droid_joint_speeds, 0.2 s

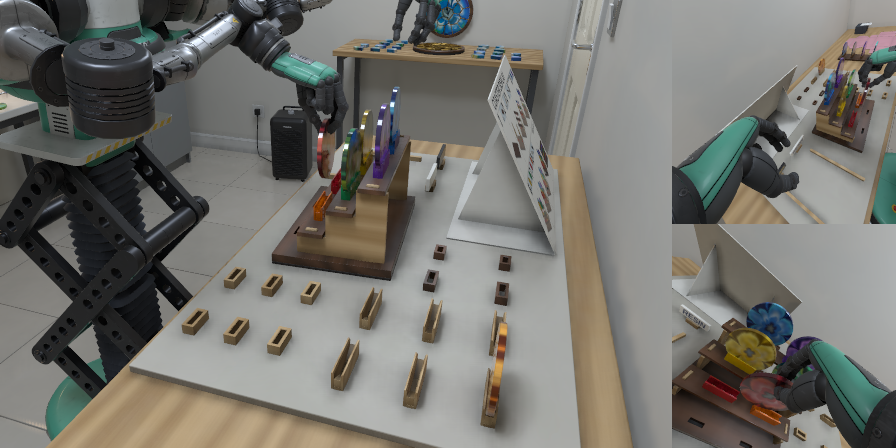R joints 82 23 -83 120 30 -96 85, 450 41 218, 22 1 -97, 97 6 22, 3, tips 14 35 124, 23 52 126, 6 54 124, -10 43 56, -22 42 51. L joints 64 60 -21 65 97 -101 -26, 501 429 315, -22 -31 -92, -82 57 0, 40, tips 15 -19 125, 23 -74 125, 6 -74 125, -10 -40 66, -22 -39 59. Torso joints 288. Base. Camera 751 -827 501, -28 84 -46, 95 31 1

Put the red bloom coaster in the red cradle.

[0.03, -0.64, -0.06, -0.57, -0.02, -0.03, 0.07, 1.00, 0.000, 0.000, 0.000, 0.000, 0.000, 0.000, 0.000, 0.000, 0.000, 0.000, 0.000, 0.000, 0.000, 0.000, 0.000, 0.00, 0.00, 0.00, 0.01, 0.00, 0.00, 0.01, 0.58, 0.000, 0.000, 0.000, 0.000, 0.000, 0.000, 0.000, 0.000, 0.000, 0.000, 0.000, 0.000, 0.000, 0.000, 0.000, -0.002, 0.000, 0.000, 0.00]
